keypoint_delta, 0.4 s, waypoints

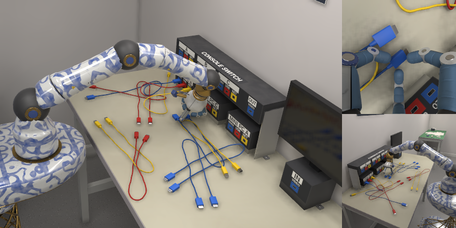R 126 896 1421, -24 87 43, 55 -25 80, 30, tips 0 -23 133, 20 11 133, -20 11 132. Base. Camera 909, 4 53 84, 100 -7 0

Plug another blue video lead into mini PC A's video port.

R499508503502500503497502495t500500500i500500500m501500500 B500500500
